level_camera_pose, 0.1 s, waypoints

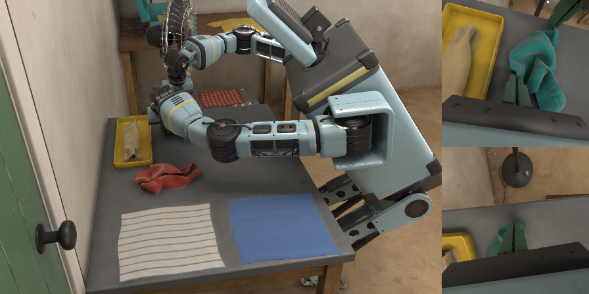R -184 757 1513, -5 99 12, 96 2 28, 2. L -220 756 1354, -11 83 55, 99 3 17, 2. Base. Camera 1554, -1 53 85, 100 2 0
R454689628495599512596502528002 L445689588489583555599503517002 B500500500

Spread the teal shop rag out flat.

R456676626485599509587508549003 L447676585490583555598500518004
